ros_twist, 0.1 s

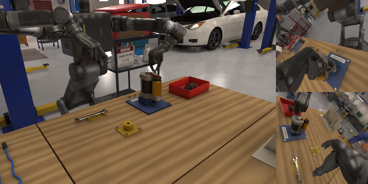R 403 -246 1081, 0 0 -100, 87 50 0, 92, tips 15 -7 124, 24 100 125, 6 100 125, -10 40 66, -22 39 59. L 470 96 999, -2 -1 -100, 64 77 -2, 1, tips 15 -35 124, 16 -58 126, 7 -45 63, -10 -43 56, -22 -42 51. Base. Camera 1147 -740 1312, -64 66 -39, 72 69 -2

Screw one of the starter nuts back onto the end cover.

right_twist: {linear: {x: -0.001, y: -0.005, z: -0.001}, angular: {x: 0.00, y: 0.00, z: 0.00}}
right_gripper: {position: 0.092}
right_thumb: {thumb_x: 0.000, thumb_y: 0.000, thumb_z: 0.000}
right_index: {index_x: 0.000, index_y: 0.000, index_z: 0.000}
right_middle: {middle_x: 0.000, middle_y: 0.000, middle_z: 0.000}
right_ring: {ring_x: 0.000, ring_y: 0.000, ring_z: 0.000}
right_little: {little_x: 0.000, little_y: 0.000, little_z: 0.000}
left_twist: {linear: {x: -0.001, y: -0.003, z: 0.007}, angular: {x: 0.01, y: -0.02, z: -0.13}}
left_gripper: {position: 0.000}
left_thumb: {thumb_x: -0.011, thumb_y: 0.047, thumb_z: 0.011}
left_index: {index_x: -0.010, index_y: -0.059, index_z: 0.015}
left_middle: {middle_x: 0.000, middle_y: 0.000, middle_z: 0.000}
left_ring: {ring_x: 0.000, ring_y: 0.000, ring_z: 0.000}
left_little: {little_x: 0.000, little_y: 0.000, little_z: 0.000}
cmd_vel: {linear: {x: 0.000, y: 0.000}, angular: {z: 0.00}}
